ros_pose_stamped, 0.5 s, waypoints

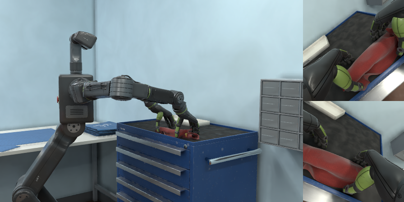R 524 -301 18, -7 18 -98, 93 36 0, 82, tips 15 -2 124, 21 95 125, 4 96 125, -13 96 121, -28 96 106. L 467 -177 20, 3 -18 -98, -99 -15 0, 72, tips 15 -3 125, 21 -91 126, 4 -90 126, -12 -91 122, -27 -91 109. Base. Camera -44 -1848 343, 25 96 -10, 97 -25 0
right_pose: {position: {x: 0.5238, y: -0.3007, z: 0.0175}, orientation: {x: -0.564, y: -0.820, z: -0.054, w: 0.079}}
right_gripper: {position: 0.0817}
right_thumb: {thumb_x: 0.0150, thumb_y: -0.0015, thumb_z: 0.1244}
right_index: {index_x: 0.0208, index_y: 0.0948, index_z: 0.1250}
right_middle: {middle_x: 0.0042, middle_y: 0.0955, middle_z: 0.1253}
right_ring: {ring_x: -0.0126, ring_y: 0.0959, ring_z: 0.1214}
right_little: {little_x: -0.0278, little_y: 0.0964, little_z: 0.1063}
left_pose: {position: {x: 0.4671, y: -0.1770, z: 0.0200}, orientation: {x: 0.757, y: -0.647, z: 0.069, w: 0.060}}
left_gripper: {position: 0.0720}
left_thumb: {thumb_x: 0.0152, thumb_y: -0.0034, thumb_z: 0.1248}
left_index: {index_x: 0.0207, index_y: -0.0908, index_z: 0.1257}
left_middle: {middle_x: 0.0037, middle_y: -0.0899, middle_z: 0.1255}
left_ring: {ring_x: -0.0123, ring_y: -0.0909, ring_z: 0.1217}
left_little: {little_x: -0.0274, little_y: -0.0912, little_z: 0.1085}
base: {forward: 0.0000, left: 0.0000, turn_left: 0.000}

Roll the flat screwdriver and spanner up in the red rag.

right_pose: {position: {x: 0.5232, y: -0.3008, z: 0.0169}, orientation: {x: -0.564, y: -0.820, z: -0.054, w: 0.078}}
right_gripper: {position: 0.0699}
right_thumb: {thumb_x: 0.0151, thumb_y: 0.0065, thumb_z: 0.1245}
right_index: {index_x: 0.0208, index_y: 0.0848, index_z: 0.1250}
right_middle: {middle_x: 0.0042, middle_y: 0.0875, middle_z: 0.1253}
right_ring: {ring_x: -0.0126, ring_y: 0.0869, ring_z: 0.1214}
right_little: {little_x: -0.0278, little_y: 0.0924, little_z: 0.1083}
left_pose: {position: {x: 0.4665, y: -0.1769, z: 0.0195}, orientation: {x: 0.756, y: -0.648, z: 0.070, w: 0.060}}
left_gripper: {position: 0.0608}
left_thumb: {thumb_x: 0.0152, thumb_y: -0.0115, thumb_z: 0.1247}
left_index: {index_x: 0.0207, index_y: -0.0835, index_z: 0.1255}
left_middle: {middle_x: 0.0037, middle_y: -0.0815, middle_z: 0.1252}
left_ring: {ring_x: -0.0123, ring_y: -0.0801, ring_z: 0.1217}
left_little: {little_x: -0.0277, little_y: -0.0819, little_z: 0.1090}
